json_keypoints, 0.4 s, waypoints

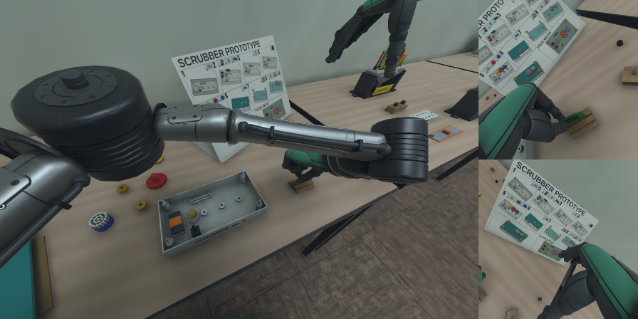R 609 -242 274, 0 0 -100, 82 58 0, 96, tips 15 -12 123, 21 106 124, 4 106 125, -13 107 122, -28 104 102. L 495 -155 54, 6 3 -100, -92 -38 -7, 0, tips 15 -39 125, 16 -53 126, 6 -43 74, -10 -40 66, -21 -39 60. Base. Head 0 26. Camera 244 0 371, 69 0 -72, 0 -100 0
{"right": {"points": [609.1, -241.7, 394.1, 561.9, -275.1, 274.0, 656.6, -208.1, 274.2], "thumb": [15.0, -12.1, 123.1], "index": [21.1, 105.7, 124.2], "middle": [4.0, 106.3, 125.3], "ring": [-12.5, 106.7, 121.6], "little": [-28.1, 104.4, 102.2]}, "left": {"points": [488.4, -158.8, 173.5, 486.2, -158.8, 53.1, 504.7, -151.3, 54.5], "thumb": [15.0, -38.8, 124.9], "index": [16.3, -53.1, 126.0], "middle": [5.7, -43.1, 73.9], "ring": [-9.9, -40.1, 65.8], "little": [-21.2, -38.8, 59.7]}, "base": [0.0, 0.0, 0.000], "head": [0.000, 0.448]}

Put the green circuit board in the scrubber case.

{"right": {"points": [608.1, -241.1, 394.9, 560.9, -274.6, 274.8, 655.6, -207.6, 275.0], "thumb": [14.9, -12.0, 123.1]}, "left": {"points": [488.3, -115.4, 213.6, 485.4, -114.3, 93.2, 505.5, -115.8, 94.4], "thumb": [15.8, -47.2, 121.5], "index": [17.6, -44.1, 123.5], "middle": [6.2, -43.1, 69.7], "ring": [-9.9, -40.4, 61.7], "little": [-20.1, -38.8, 55.8]}, "base": [-0.3, -0.5, -0.001]}
